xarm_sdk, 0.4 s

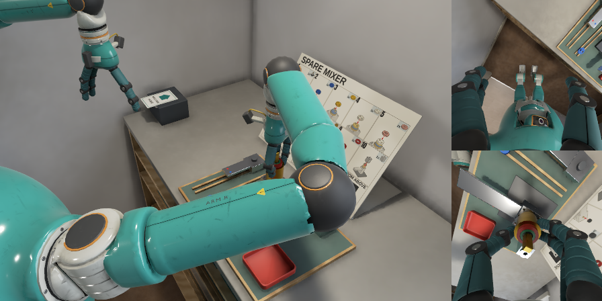R 508 -355 160, 0 0 -100, 100 3 0, 32, tips 0 -25 145, 12 24 146, -12 24 146. L 437 49 281, 0 0 -100, 0 -100 0, 126, tips 0 75 145, 12 -74 147, -12 -74 147. Base. Camera -107 -548 714, 69 37 -62, 45 -89 -3
right.set_servo_cartesian([507.7, -354.8, 160.3, 179.7, 0.1, 91.7])
right.set_gripper_position(215)
right.move_thumb(0.0, -24.9, 144.7)
right.move_index(11.5, 24.3, 146.1)
right.move_middle(-11.5, 23.8, 146.2)
left.set_servo_cartesian([436.6, 48.8, 281.4, 179.9, 0.0, 0.0])
left.set_gripper_position(850)
left.move_thumb(0.0, 75.1, 145.4)
left.move_index(11.5, -74.0, 146.6)
left.move_middle(-11.5, -74.0, 146.6)
base.move(0.0, 0.0, 0.0)

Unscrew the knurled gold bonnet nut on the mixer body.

right.set_servo_cartesian([507.8, -355.4, 162.4, 180.1, 0.2, 145.4])
right.set_gripper_position(114)
right.move_thumb(0.0, 8.9, 127.8)
right.move_index(11.5, -2.8, 135.9)
right.move_middle(-11.5, -3.2, 135.2)
left.set_servo_cartesian([436.2, 48.8, 281.5, 179.9, 0.0, 0.0])
base.move(-0.1, 0.1, 0.0)
